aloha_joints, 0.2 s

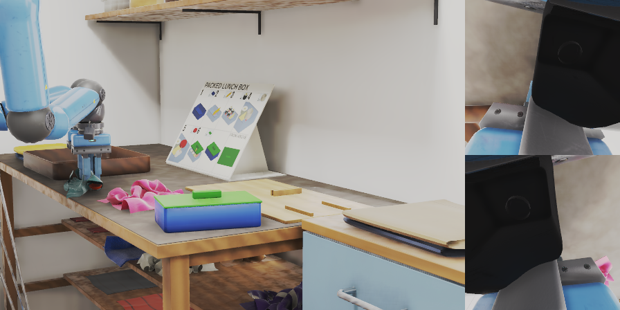R joints -44 2 102 0 -104 -32, 347 37 27, 0 0 -100, 97 -25 0, 15. L joints -13 -8 112 0 -105 -92, 377 149 27, 0 0 -100, -97 25 0, 11. Torso joints 687. Base. Camera -421 -1776 344, 55 83 -13, 83 -55 -1
[-0.222, -0.135, 1.961, 0.001, -1.828, -1.605, 0.12, -0.760, 0.038, 1.777, -0.003, -1.817, -0.555, 0.16, 0.687, 0.000, 0.000, 0.000]

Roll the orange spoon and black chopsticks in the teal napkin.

[-0.219, -0.119, 1.986, 0.001, -1.869, -1.590, 0.09, -0.751, 0.054, 1.798, -0.003, -1.855, -0.581, 0.11, 0.687, 0.000, 0.000, 0.000]
